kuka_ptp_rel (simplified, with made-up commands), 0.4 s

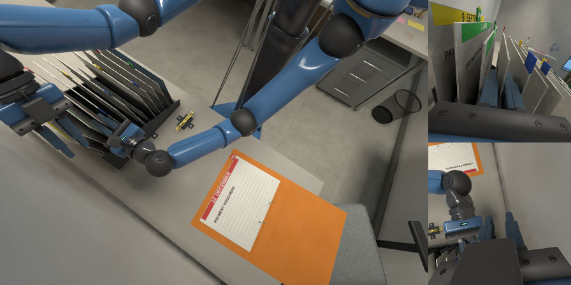R joints -6 82 36 36 -106 -81, 753 -22 352, 6 58 -82, 98 13 16, 22. L joints -12 40 68 80 -71 121, 680 -125 231, 17 -98 -5, -97 -17 17, 13. Torso joints 607. Base. Camera 681 260 760, -34 -19 -92, -69 71 11

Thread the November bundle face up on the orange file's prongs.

L: PTP_REL {A1 0.01, A2 0.06, A3 0.17, A4 -0.06, A5 -0.04, A6 0.24}
L: GRIP(0.3)
